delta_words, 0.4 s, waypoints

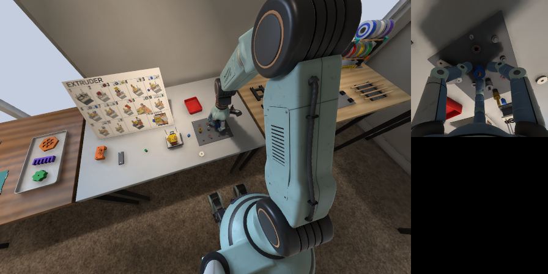R 69 631 427, -4 100 -3, -67 -5 -74, 33, tips 0 -24 147, 21 12 147, -21 12 147. Base. Head -17 61. Camera 1450, 0 88 48, 100 0 0

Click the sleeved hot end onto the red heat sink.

R right 0 close 15t500509500i493495500m507495500 B500500500
